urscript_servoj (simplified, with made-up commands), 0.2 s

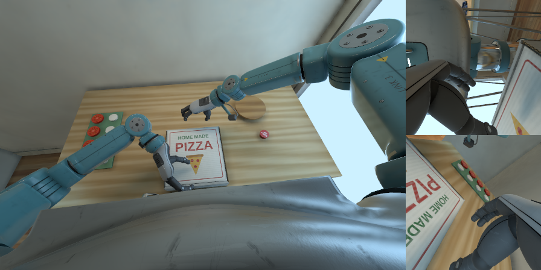R joints 92 23 -128 86 -22 13 93, 472 -18 901, 13 17 -98, 4 98 17, 79, tips 15 0 124, 21 94 125, 4 94 125. L joints 34 33 -58 108 104 -86 -134, 226 33 926, -13 -71 -70, 99 -1 -17, 78, tips 16 -1 124, 21 -93 125, 4 -93 125. Torso joints 377. Base. Camera 110 -7 1415, 47 -5 -88, -11 -99 0
right: servoj([1.6088, 0.3993, -2.2265, 1.4966, -0.3908, 0.2294, 1.6231])
right: rq_move(45)
right: set_thumb([0.015, 0.000, 0.124])
right: set_index([0.021, 0.094, 0.125])
right: set_middle([0.004, 0.094, 0.125])
left: servoj([0.5890, 0.5786, -1.0179, 1.8823, 1.8228, -1.5012, -2.3391])
left: rq_move(49)
left: set_thumb([0.016, -0.001, 0.124])
left: set_index([0.021, -0.093, 0.125])
left: set_middle([0.004, -0.093, 0.125])
set_torso([0.377])
set_base([0.000, 0.000, 0.0000])

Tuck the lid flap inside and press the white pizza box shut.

right: servoj([1.6968, 0.5364, -2.2565, 1.6203, -0.3983, 0.2649, 1.6078])
right: rq_move(43)
right: set_thumb([0.015, -0.001, 0.124])
left: servoj([0.5953, 0.6843, -0.9532, 1.9257, 1.9088, -1.5565, -2.3679])
left: rq_move(42)
left: set_thumb([0.015, 0.001, 0.124])
left: set_index([0.021, -0.094, 0.125])
left: set_middle([0.004, -0.094, 0.125])
set_base([0.000, 0.000, 0.0002])
